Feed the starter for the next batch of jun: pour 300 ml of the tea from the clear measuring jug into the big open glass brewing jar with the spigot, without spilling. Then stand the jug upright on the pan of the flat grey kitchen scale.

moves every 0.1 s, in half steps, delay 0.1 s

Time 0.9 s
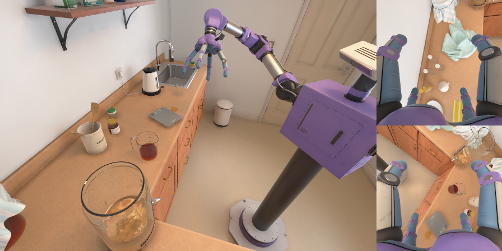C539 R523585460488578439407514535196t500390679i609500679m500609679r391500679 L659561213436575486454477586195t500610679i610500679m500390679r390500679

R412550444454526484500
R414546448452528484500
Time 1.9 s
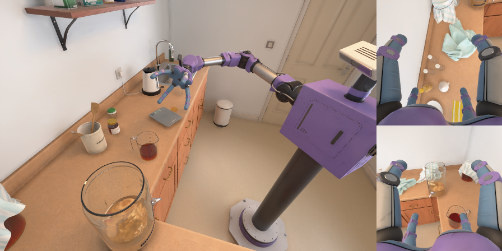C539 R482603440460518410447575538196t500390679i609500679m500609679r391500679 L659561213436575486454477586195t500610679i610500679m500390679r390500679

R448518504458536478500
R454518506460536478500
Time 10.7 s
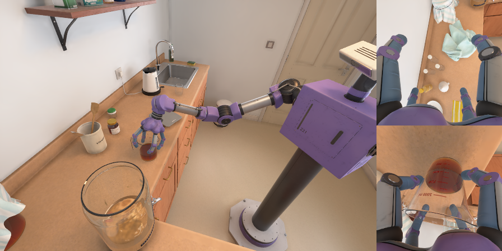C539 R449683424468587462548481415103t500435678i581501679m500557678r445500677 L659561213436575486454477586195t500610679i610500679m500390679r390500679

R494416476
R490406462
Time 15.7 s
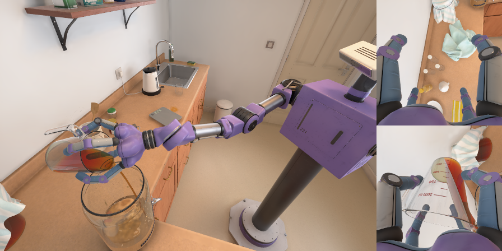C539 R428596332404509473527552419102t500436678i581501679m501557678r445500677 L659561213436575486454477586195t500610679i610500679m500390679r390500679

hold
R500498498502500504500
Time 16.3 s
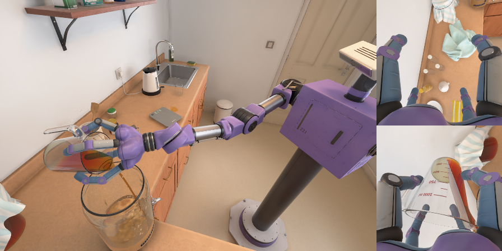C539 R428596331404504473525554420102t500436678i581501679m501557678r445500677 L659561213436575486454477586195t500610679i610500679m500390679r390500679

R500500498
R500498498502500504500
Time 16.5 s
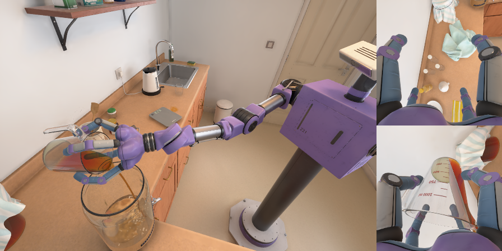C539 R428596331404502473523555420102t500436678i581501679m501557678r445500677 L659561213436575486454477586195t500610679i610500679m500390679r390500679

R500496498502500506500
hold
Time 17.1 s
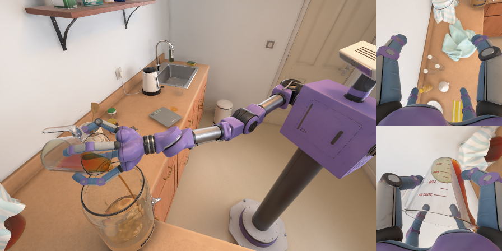C539 R428595330404498473521556420102t500436678i581501679m501557678r445500677 L659561213436575486454477586195t500610679i610500679m500390679r390500679

R500500500500500502500
R500498500
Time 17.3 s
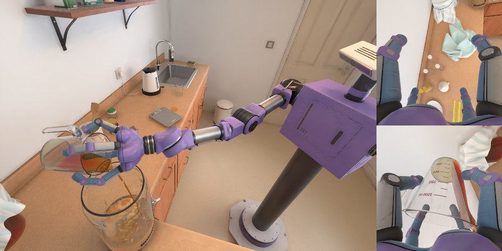C539 R428595330404498473521557420102t500436678i581501679m501557678r445500677 L659561213436575486454477586195t500610679i610500679m500390679r390500679

R500498498500500502500
hold
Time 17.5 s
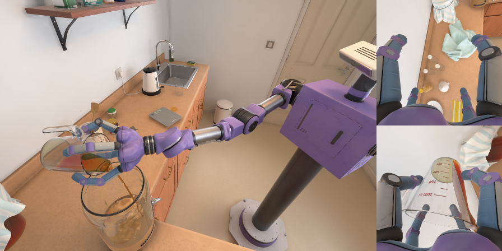C539 R428595330404497473520557420102t500436678i581501679m501557678r445500677 L659561213436575486454477586195t500610679i610500679m500390679r390500679

R500498500
R500500506500500492500
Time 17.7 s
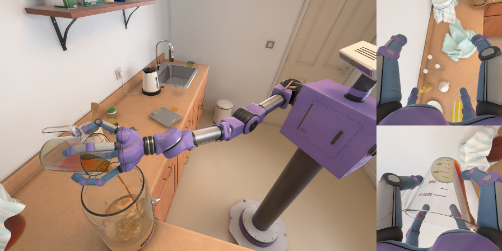C539 R428595330404497473520557420102t500436678i581501679m501557678r445500677 L659561213436575486454477586195t500610679i610500679m500390679r390500679

R502504512498500482500
R504504516494500472500
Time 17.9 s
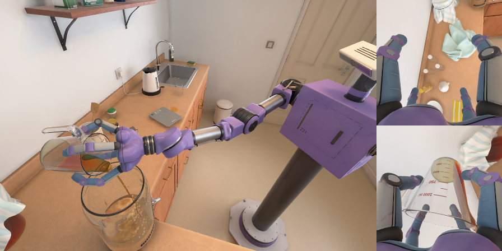C539 R428595330404499473521556420102t500436678i581501679m501557678r445500677 L659561213436575486454477586195t500610679i610500679m500390679r390500679

R506502518494502466500
R508494518494502466500
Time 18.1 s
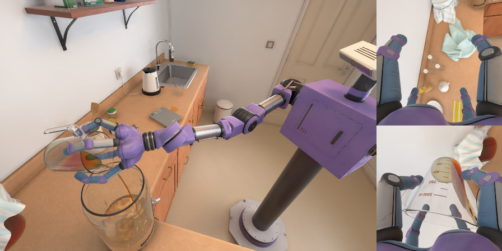C539 R428596332404508473527552419102t500436678i581501679m501557678r445500677 L659561213436575486454477586195t500610679i610500679m500390679r390500679

R510490516496500470500
R506494508498500480500
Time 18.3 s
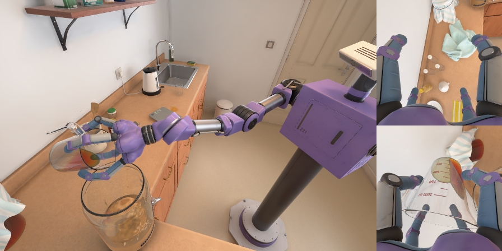C539 R429596334405520474532546417102t500436678i581501679m501557678r445500677 L659561213436575486454477586195t500610679i610500679m500390679r390500679

hold
R500500500500500500500
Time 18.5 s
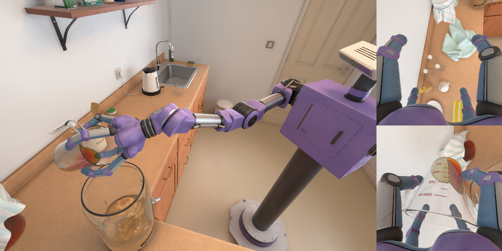C539 R430596335407527473536542417102t500436678i581501679m501557678r445500677 L659561213436575486454477586195t500610679i610500679m500390679r390500679

hold
hold
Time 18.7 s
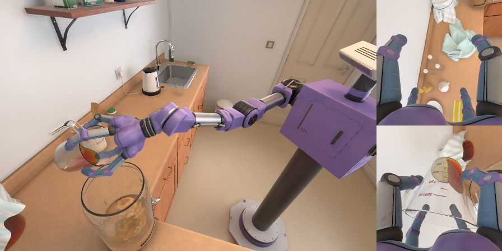C539 R430596335408527473537542417102t500436678i581501679m501557678r445500677 L659561213436575486454477586195t500610679i610500679m500390679r390500679

R502498500
hold
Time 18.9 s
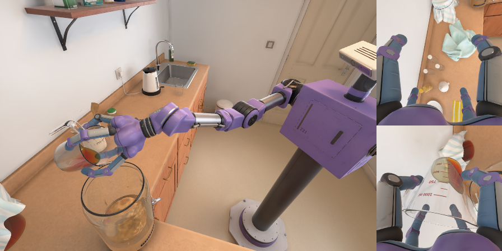C539 R430596335408527473536542417102t500436678i581501679m501557678r445500677 L659561213436575486454477586195t500610679i610500679m500390679r390500679

hold
hold
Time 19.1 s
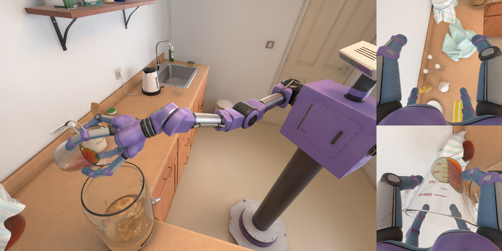C539 R430596335408527473536542417102t500436678i581501679m501557678r445500677 L659561213436575486454477586195t500610679i610500679m500390679r390500679

hold
hold
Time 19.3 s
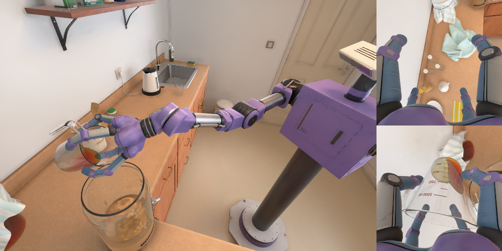C539 R430596335408527473536542417102t500436678i581501679m501557678r445500677 L659561213436575486454477586195t500610679i610500679m500390679r390500679

R500498500
hold
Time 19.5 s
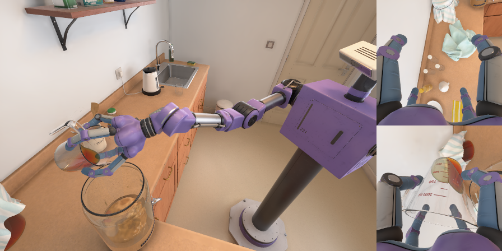C539 R430596335408527473536542417102t500436678i581501679m501557678r445500677 L659561213436575486454477586195t500610679i610500679m500390679r390500679

hold
hold
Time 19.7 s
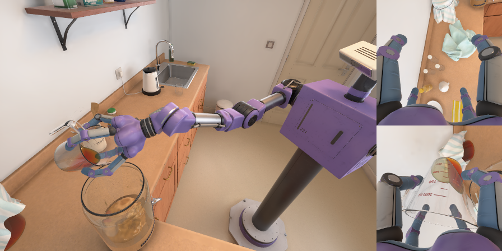C539 R430596335408527473536542417102t500436678i581501679m501557678r445500677 L659561213436575486454477586195t500610679i610500679m500390679r390500679

hold
hold
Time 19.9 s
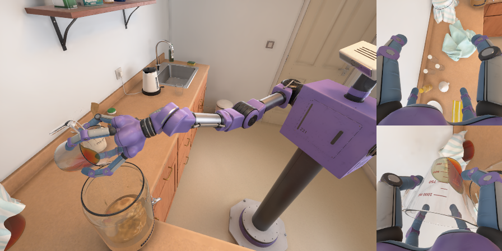C539 R430596335408527473536542417102t500436678i581501679m501557678r445500677 L659561213436575486454477586195t500610679i610500679m500390679r390500679

hold
hold
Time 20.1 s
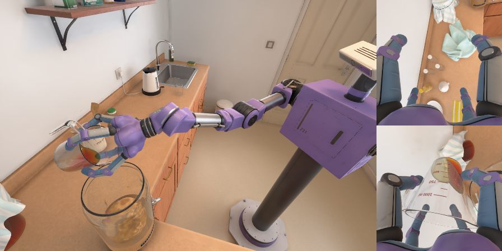C539 R430596335408527473536542417102t500436678i581501679m501557678r445500677 L659561213436575486454477586195t500610679i610500679m500390679r390500679

hold
hold
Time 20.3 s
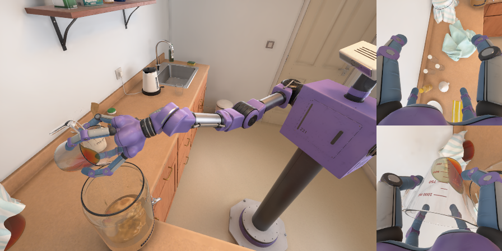C539 R430596335408527473536542417102t500436678i581501679m501557678r445500677 L659561213436575486454477586195t500610679i610500679m500390679r390500679

hold
R500504522500500496500
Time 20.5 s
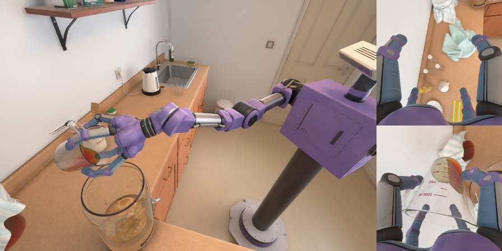C539 R430596335408527473536542417102t500436678i581501679m501557678r445500677 L659561213436575486454477586195t500610679i610500679m500390679r390500679

R500510548498500492500
R500518574496500486500
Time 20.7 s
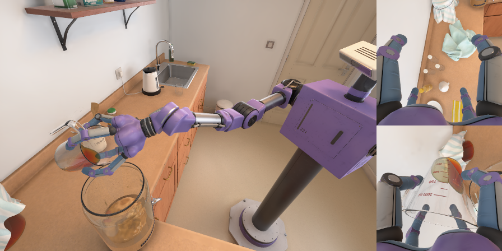C539 R430596337408528473537542417102t500436678i581501679m501557678r445500677 L659561213436575486454477586195t500610679i610500679m500390679r390500679

R504522590496502482500
R510522602496502478500
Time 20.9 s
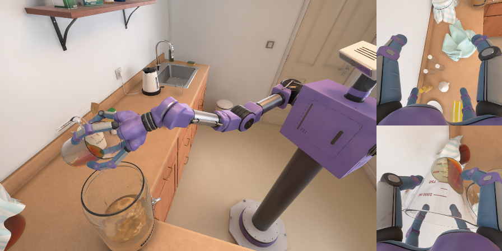C539 R430598344409532473539538416102t500436678i581501679m501557678r445500677 L659561213436575486454477586195t500610679i610500679m500390679r390500679

R514524606496502476500
R514526606496502474500
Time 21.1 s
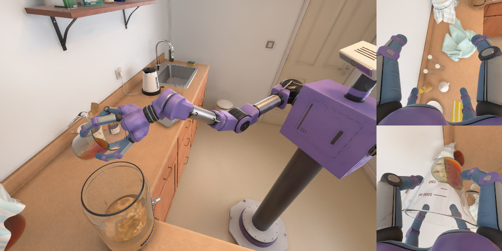C539 R431601355412539473541534415102t500436678i581501679m501557678r445500677 L659561213436575486454477586195t500610679i610500679m500390679r390500679

R516526604496502474500
R518524606494504474500
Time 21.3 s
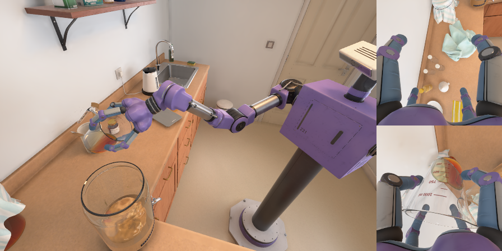C539 R433604366416547473543529414102t500436678i581501679m501557678r445500677 L659561213436575486454477586195t500610679i610500679m500390679r390500679

R518526606494504472500
R518526606496502472500
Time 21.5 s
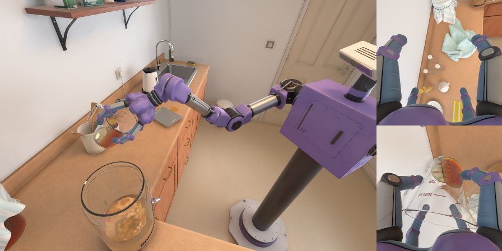C539 R435607378420554473545522413102t500436678i581501679m501557678r445500677 L659561213436575486454477586195t500610679i610500679m500390679r390500679

R520528606496502474500
R522528606494502474500
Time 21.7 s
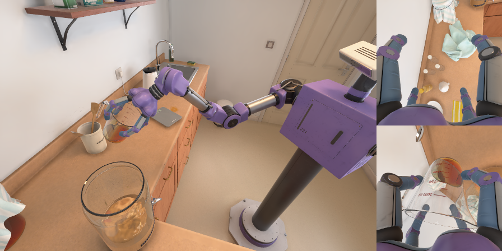C539 R437610389426561472546516413102t500436678i581501679m501557678r445500677 L659561213436575486454477586195t500610679i610500679m500390679r390500679

R522526606494502474500
R520528606496502474500
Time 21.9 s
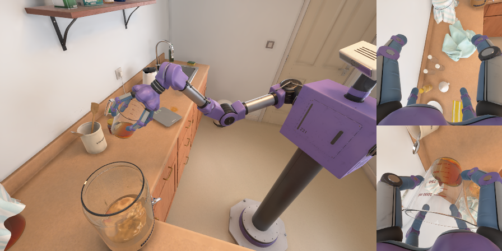C539 R440614400431566471546510412102t500436678i581501679m501557678r445500677 L659561213436575486454477586195t500610679i610500679m500390679r390500679

R520528606496502474500
R522528606494502476500
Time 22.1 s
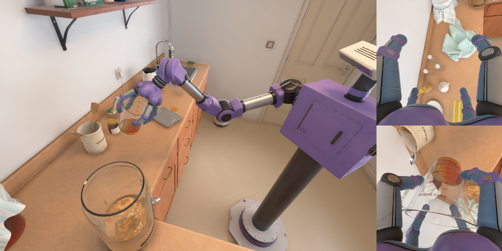C539 R442617411437572471546504411102t500436678i581501679m501557678r445500677 L659561213436575486454477586195t500610679i610500679m500390679r390500679

R522528606494502476500
R522530606496502476500
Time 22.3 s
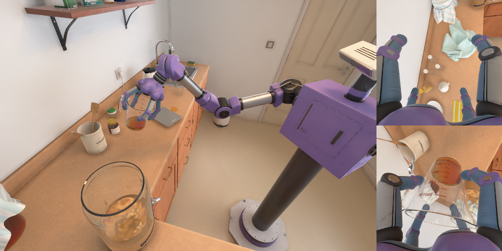C539 R445620422443576469546498411102t500436678i581501679m501557678r445500677 L659561213436575486454477586195t500610679i610500679m500390679r390500679

R522532606496502478500
R524532606496502480500
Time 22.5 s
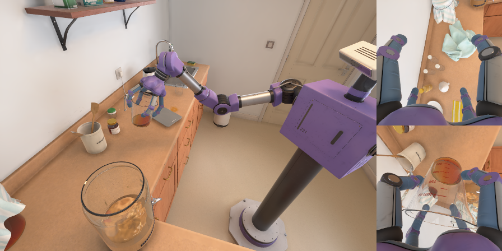C539 R448623433450580468545493411102t500436678i581501679m500557678r445500677 L659561213436575486454477586195t500610679i610500679m500390679r390500679

R524532606496502482500
R522532604496500484500
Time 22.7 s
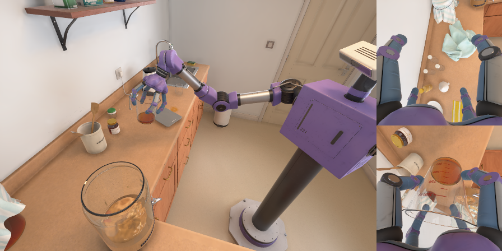C539 R450627444455583467543488411102t500436678i581501679m500557678r445500677 L659561213436575486454477586195t500610679i610500679m500390679r390500679

R522532602496500486500
R524534602498500490500
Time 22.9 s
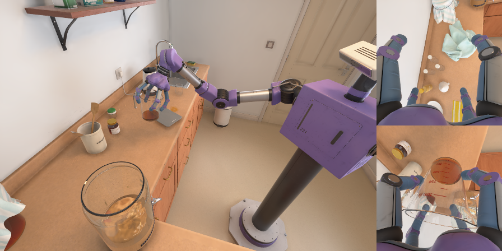C539 R453630456460585466542484411102t500436678i581501679m500557678r445500677 L659561213436575486454477586195t500610679i610500679m500390679r390500679

R526536602500500494500
R526538600
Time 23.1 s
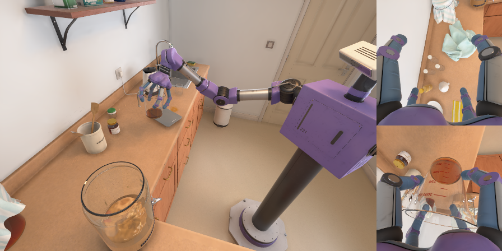C539 R456634466463586465542481411102t500436678i581501679m500557678r445500677 L659561213436575486454477586195t500610679i610500679m500390679r390500679

R526538598
R524540598
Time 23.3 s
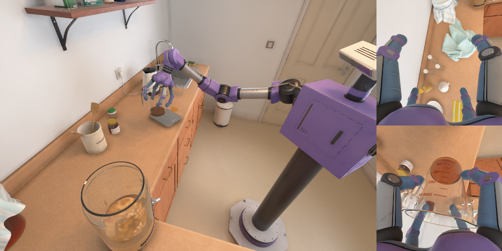C539 R458639477464586465541481411102t500436678i581501679m500557678r445500677 L659561213436575486454477586195t500610679i610500679m500390679r390500679

R524542598
R524546598
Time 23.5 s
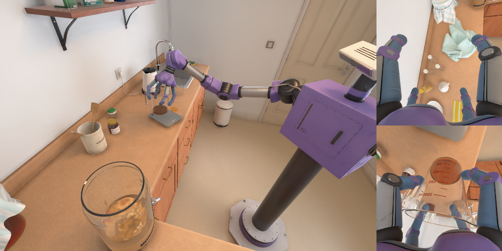C539 R461643488464586465542481411102t500436678i581501679m500557678r445500677 L659561213436575486454477586195t500610679i610500679m500390679r390500679

R522548596
R522554592
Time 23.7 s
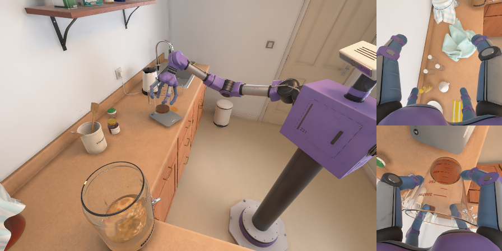C539 R464648498464586465542481411102t500436678i581501679m500557678r445500677 L659561213436575486454477586195t500610679i610500679m500390679r390500679

R520560584
R516566572
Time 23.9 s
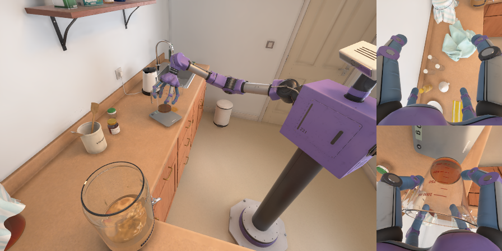C539 R466654508464586465542481411102t500436678i581501679m500557678r445500677 L659561213436575486454477586195t500610679i610500679m500390679r390500679

R512568556
R508560534
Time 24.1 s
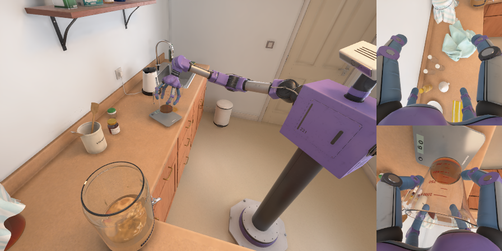C539 R468661516464586465542481411102t500436678i581501679m500557678r445500677 L659561213436575486454477586195t500610679i610500679m500390679r390500679

R504546516
R502524506
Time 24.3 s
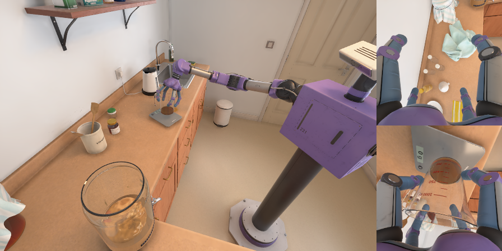C539 R468668521464586464542481411102t500436678i581501679m500557678r445500677 L659561213436575486454477586195t500610679i610500679m500390679r390500679

R500508502
hold
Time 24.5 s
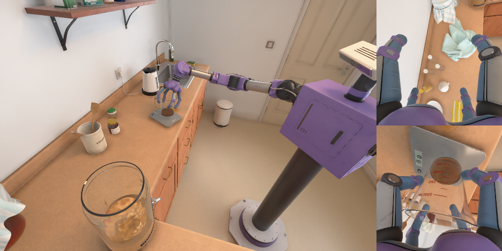C539 R469672521464586465542481411102t500436678i581501679m500557678r445500677 L659561213436575486454477586195t500610679i610500679m500390679r390500679

hold
hold
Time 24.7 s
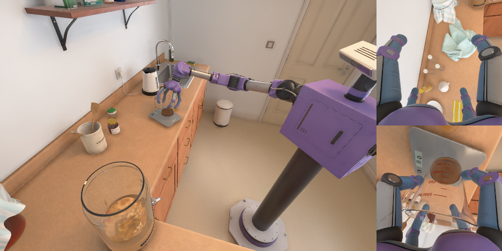C539 R468672521464586465541481411102t500436678i581501679m500557678r445500677 L659561213436575486454477586195t500610679i610500679m500390679r390500679

R500502498
R500506498
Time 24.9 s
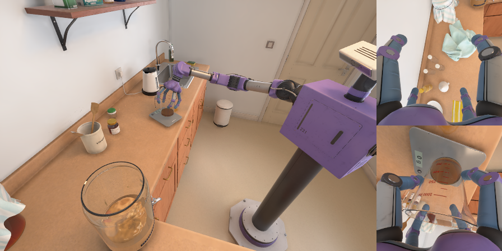C539 R468672521464586465541481411102t500436678i581501679m500557678r445500677 L659561213436575486454477586195t500610679i610500679m500390679r390500679

R498508496500500498500
R498508496
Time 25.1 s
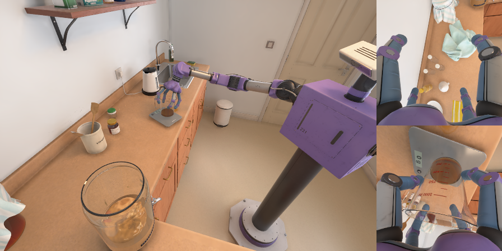C539 R468673521464586465541481411102t500436678i581501679m500557678r445500677 L659561213436575486454477586195t500610679i610500679m500390679r390500679

R496508494
R496508496
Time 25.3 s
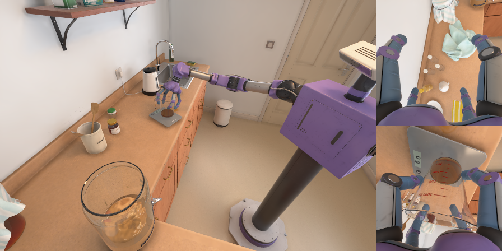C539 R468674521465587465541481411102t500436678i581501679m500557678r445500677 L659561213436575486454477586195t500610679i610500679m500390679r390500679

R496506496500500498500
R498508496
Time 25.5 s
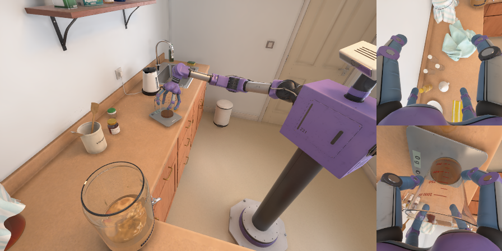C539 R468675520465587465541481411102t500436678i581501679m500557678r445500677 L659561213436575485454477586195t500610679i610500679m500390679r390500679

R498508496
R498508496
